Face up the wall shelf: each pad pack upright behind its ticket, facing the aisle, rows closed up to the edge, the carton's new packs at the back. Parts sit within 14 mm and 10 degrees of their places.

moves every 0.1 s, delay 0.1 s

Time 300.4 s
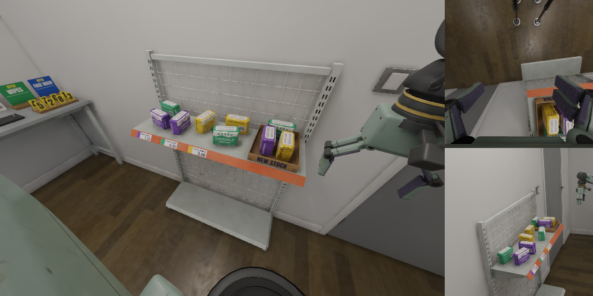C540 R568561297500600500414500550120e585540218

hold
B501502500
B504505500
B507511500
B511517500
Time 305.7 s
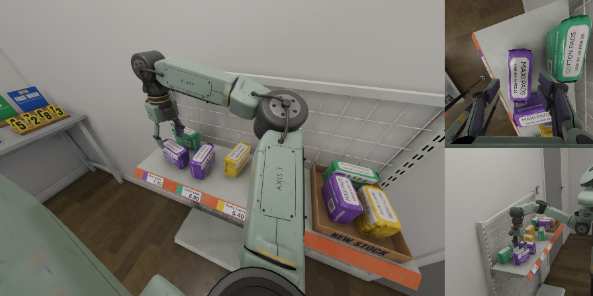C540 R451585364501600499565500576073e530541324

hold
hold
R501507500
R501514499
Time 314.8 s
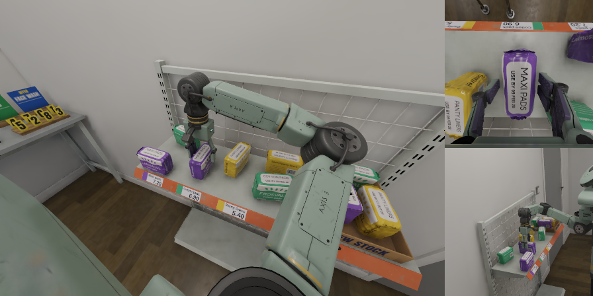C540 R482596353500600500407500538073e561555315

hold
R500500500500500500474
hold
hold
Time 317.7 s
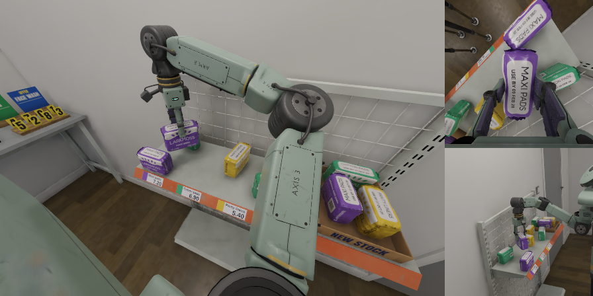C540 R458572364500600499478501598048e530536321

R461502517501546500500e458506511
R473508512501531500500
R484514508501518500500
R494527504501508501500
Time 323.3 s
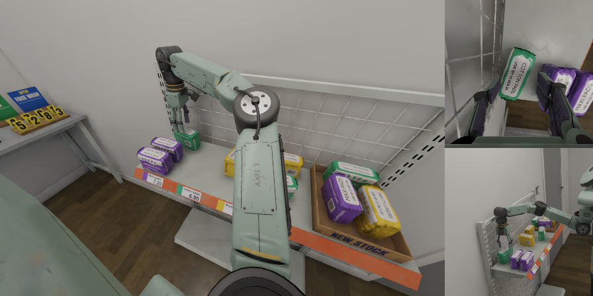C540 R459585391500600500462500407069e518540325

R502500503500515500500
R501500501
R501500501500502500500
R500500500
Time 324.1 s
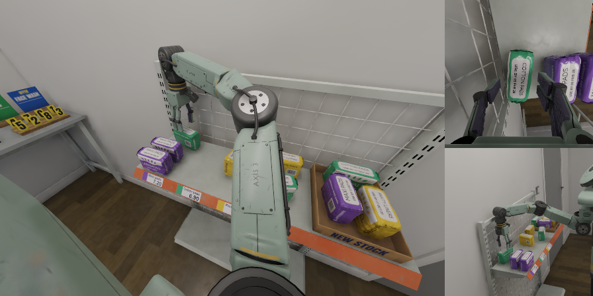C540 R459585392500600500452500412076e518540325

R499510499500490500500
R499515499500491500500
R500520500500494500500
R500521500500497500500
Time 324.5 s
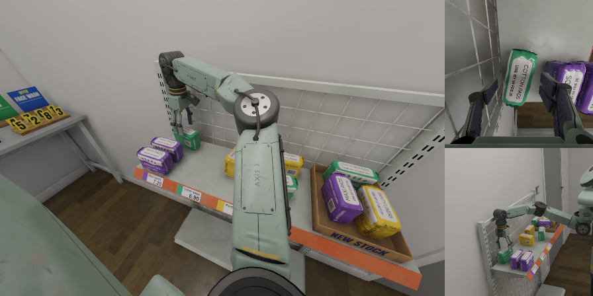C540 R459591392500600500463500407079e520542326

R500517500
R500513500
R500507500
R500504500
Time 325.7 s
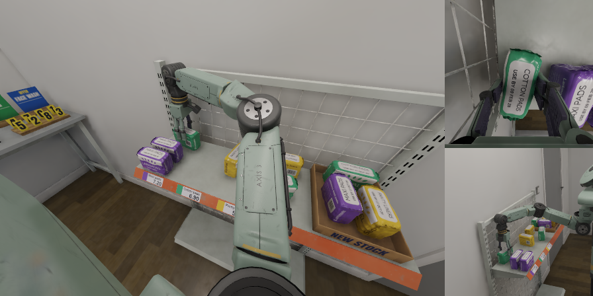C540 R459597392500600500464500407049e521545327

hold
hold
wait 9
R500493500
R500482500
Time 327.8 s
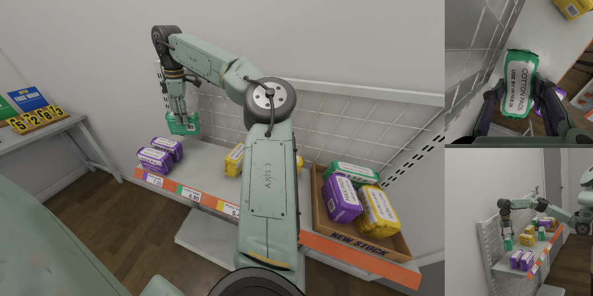C540 R462572380500600500531500405048e526535321

R509500467500445500500
R509500467499445500500e527510497
R509500467499444500500e525513498
R510501466499444500500e524514498
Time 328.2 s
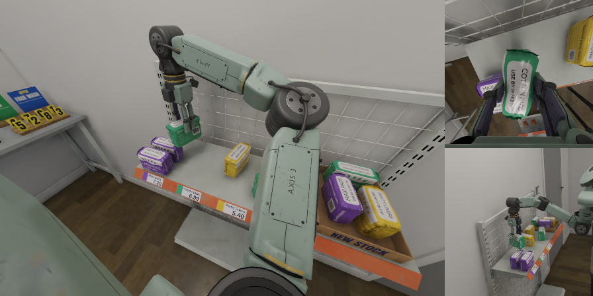C540 R466572366500600500590501456048e539537319

R510500466500445499500e521514499
R509500467500445500500
R509500468499445500500
R509502468499445499500e516510497
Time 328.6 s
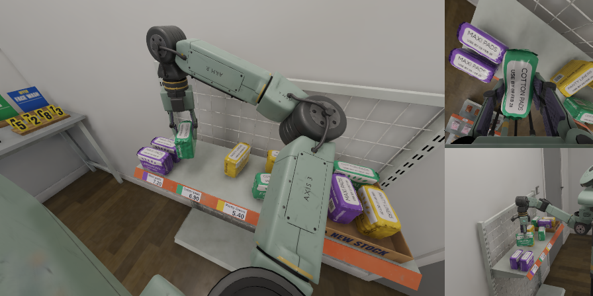C540 R470572352500600501594500535048e547544318

R509506469499447499500e516506494
R508513469499449500500e519503490
R506526477499461500500e517510494
R504536484499473500500
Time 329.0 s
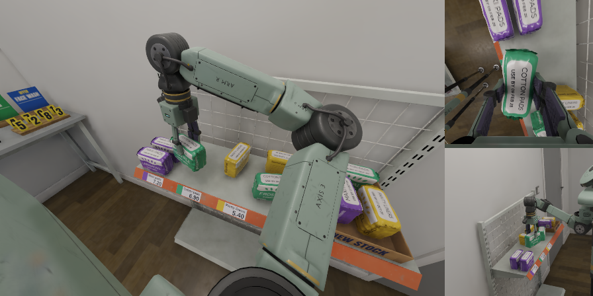C540 R473577340500600501550499587048e555546315

R502532492499486500500
R501520497
R500508500
hold
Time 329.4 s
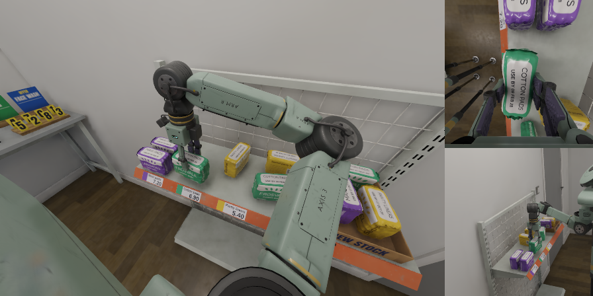C540 R474587338500600500538500592048e558552316

hold
hold
hold
hold
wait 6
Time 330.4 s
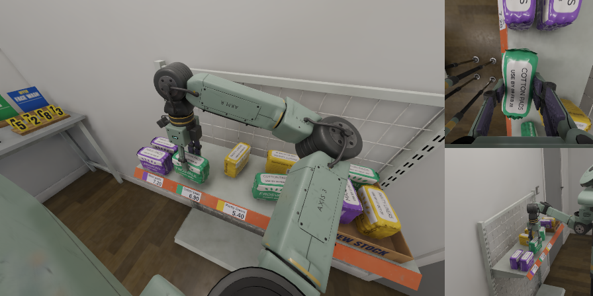C540 R474587338500600500539500592048e558552316

hold
R500501500
R500506500500497500500e502500499
R501511500500495500500e503498497
R501515500500495500500e505495494
R501517500500496500500e504499496
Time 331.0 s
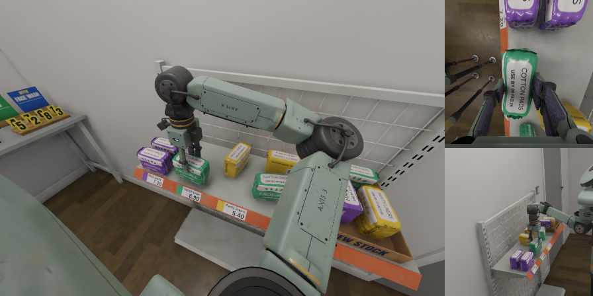C540 R474590338500600500534500594048e559552315

R500515500
R500511500
R500507500
R500504500500500500509
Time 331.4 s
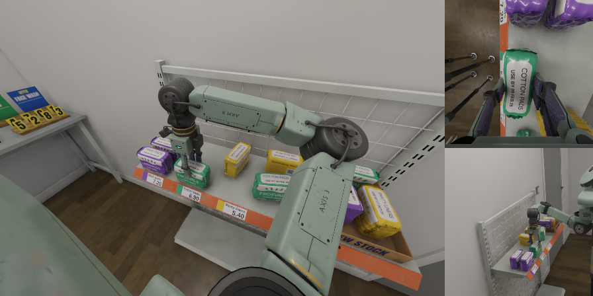C540 R474596338500600500532500595048e559552314

hold
R500500500
hold
hold
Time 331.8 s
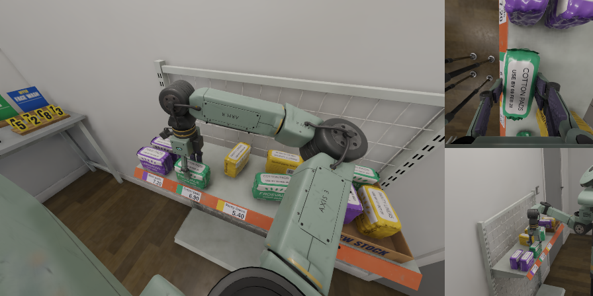C540 R474596338500600500532500595057e560553315

hold
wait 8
R500492500
R501483499
R506473498
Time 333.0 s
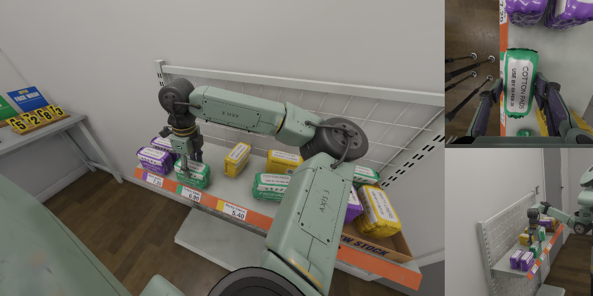C540 R474593338500600500532500595057e559551314

R514469497500499500516
R530478494500497500500
R546490490500495500500e535500469
R558498487500494500500e545502456
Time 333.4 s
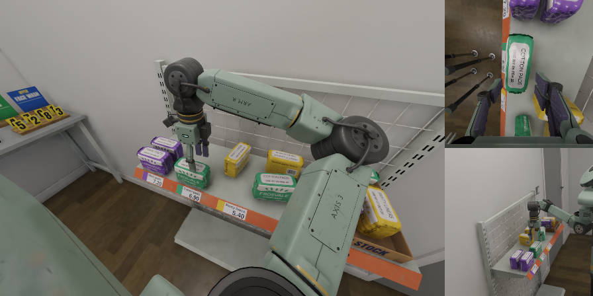C540 R483584336500600500529500596066e563549310

R563500485500494500500e546500446
R565501485500494500500e542503442
R567500485499494499500e537499436
R567500485499494499500e530500435
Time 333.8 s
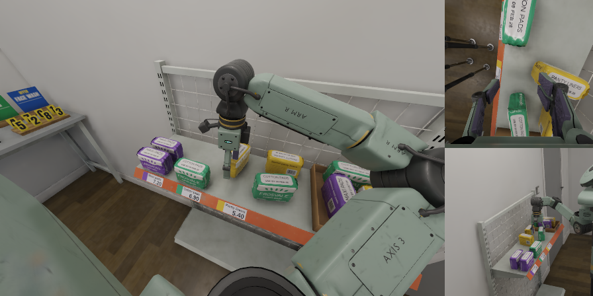C540 R512584329499600501520500598073e586550282

R565500486499494499500e523498435
R558500487500494499500e515495439
R548500489500495499500e509498453
R532500493
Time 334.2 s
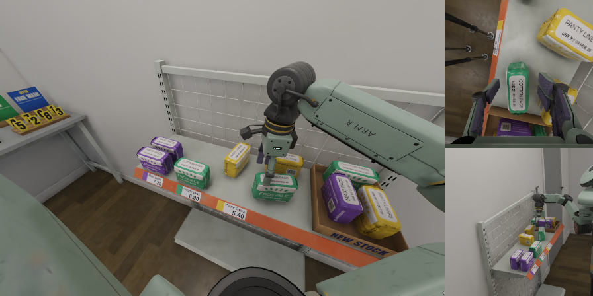C540 R535584324499600501512500599073e592550262

R517501497499498499500
R506500500
R501500500
R500500500
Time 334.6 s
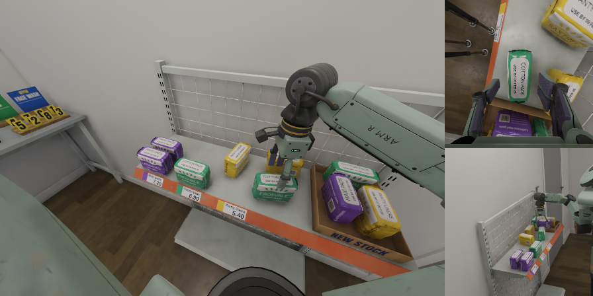C540 R541584323500600500509500600073e594551255

hold
R500501500
R499506500500501500500
R499513501
R499520501500501500500e501500493
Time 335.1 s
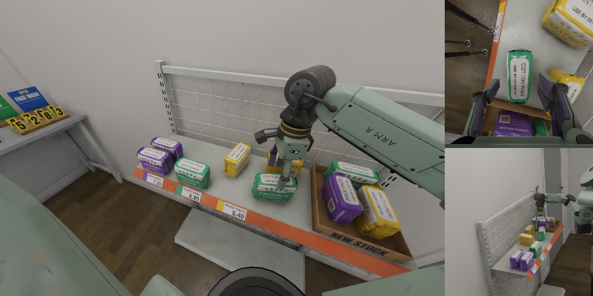C540 R541586323500600500510500599073e594551255

R500523500e499493488
R500520499e499494490
R500515500
R500509501
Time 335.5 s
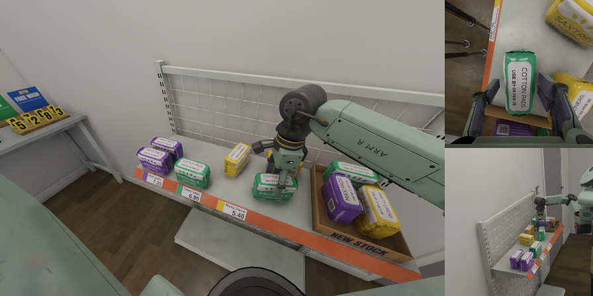C540 R541595323500600500511500599073e594551252

R500504500
R500501500
hold
hold
R500500500500501500474
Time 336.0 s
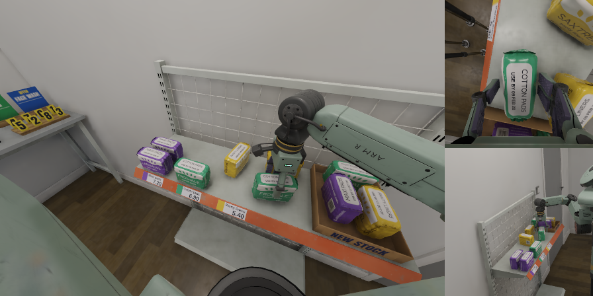C540 R541596323500600500511500599073e594551252

hold
R500501500
hold
hold
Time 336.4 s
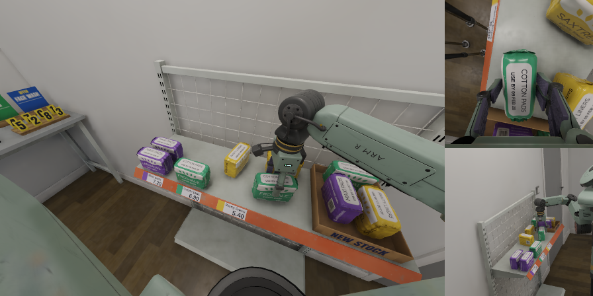C540 R541597323500600500512500599059e594551252

hold
hold
hold
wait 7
R500492500
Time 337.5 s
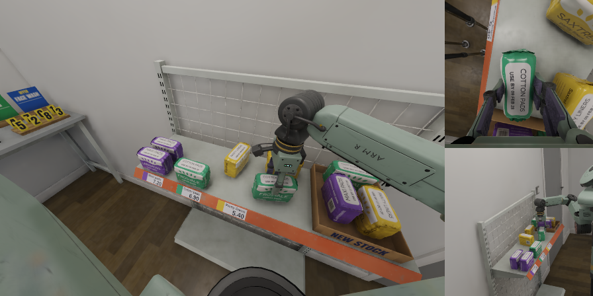C540 R541597323500600500512500599048e594551252

R499482500
R498464501
R494450503
R482449509500502500500
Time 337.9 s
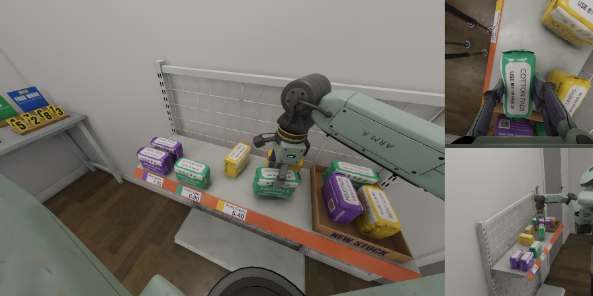C540 R540583323500600500512500599048e592545253

R467459517500504500500
R454478524500506500500e480479545
R445491529500507500500e478488556
R441499531500508501500e476498563
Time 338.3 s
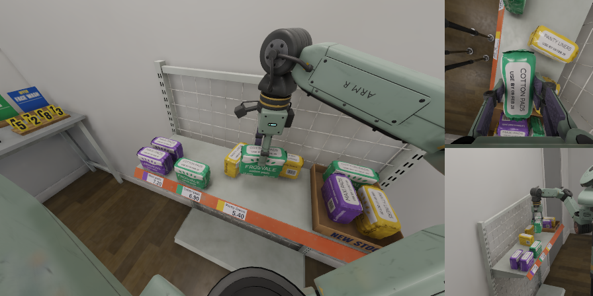C540 R522572333501600500520500598048e583535271

R441501531500508501500e471503564
R440501531501508500500e466503561
R441501531501508500500e461507559
R443500530501508500500e459504550
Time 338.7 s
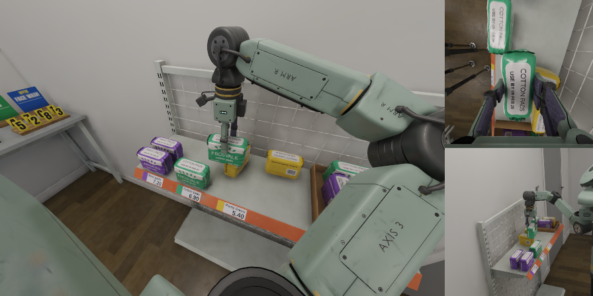C540 R501572344501600499529500596048e573536290

R449502527501507501500
R463506520501505501500
R479514512501503501500
R492527506
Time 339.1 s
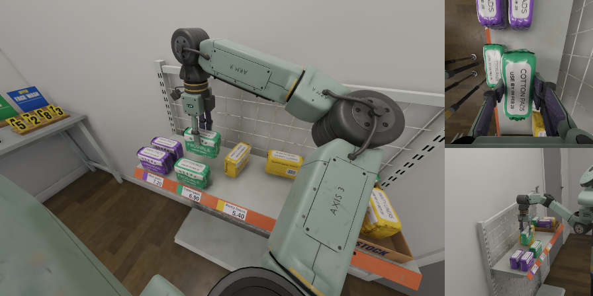C540 R481574354500600500538500592048e556536308

R498536502
R500531500500500500500
R500519500
R500509500
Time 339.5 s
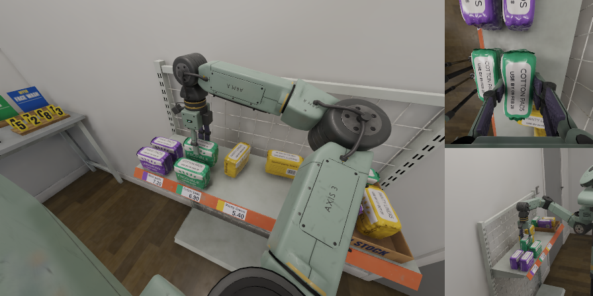C540 R481586354500600500538500592048e558541310

hold
hold
hold
hold
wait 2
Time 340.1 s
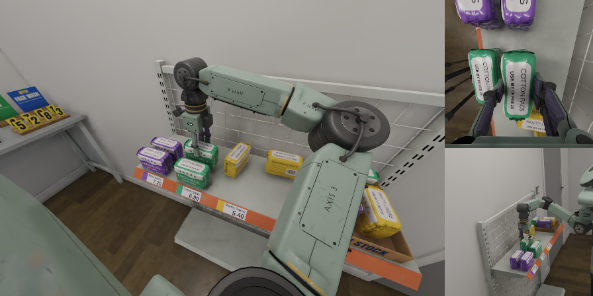C540 R481587355500600500538500592048e558541310

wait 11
R500505500
R500511500500499500500
R500516500
R499517500
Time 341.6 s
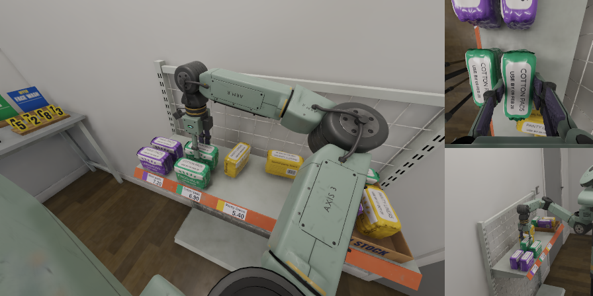C540 R481590355500600500538500593048e558542310

R499515500
R500511500
R501507500
R500504500500500500509
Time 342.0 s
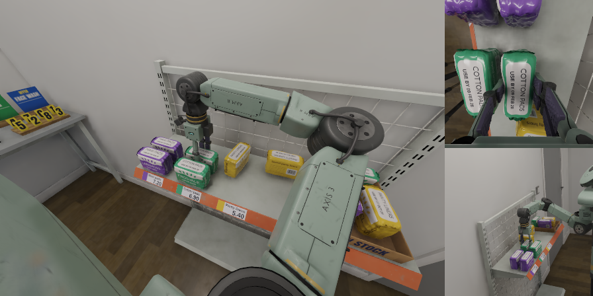C540 R481596355500600500538500593048e559545311

hold
hold
hold
hold
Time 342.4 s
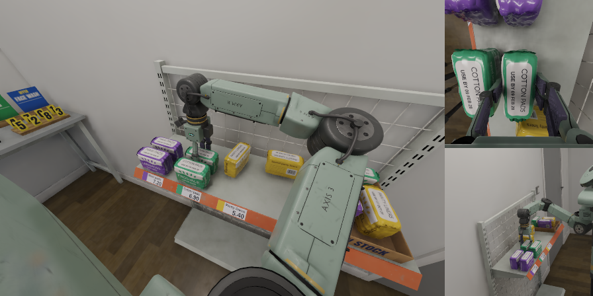C540 R480597355500600500538500593057e559545311

hold
hold
R500493500
R501485500500499500500
R502475500500497500500
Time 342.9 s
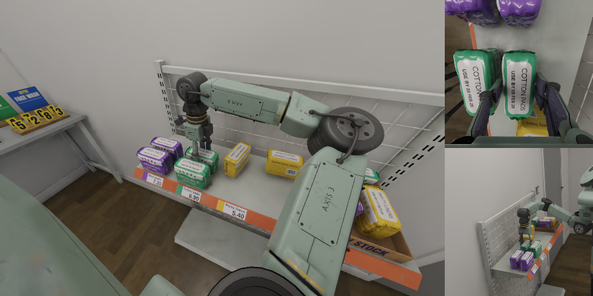C540 R481594355500600500537500593057e559544311

R506469500500493500516
R516477501500483500500
R527488501500471500500
R537498501500459500500
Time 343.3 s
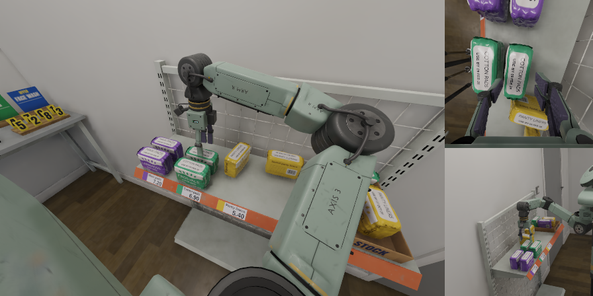C540 R487584355500600500513500599069e562544308

R542500500500452500500
R545500500500448499500e526514482
R545500501500449499500e523501476
R540500500500454499500e520498476
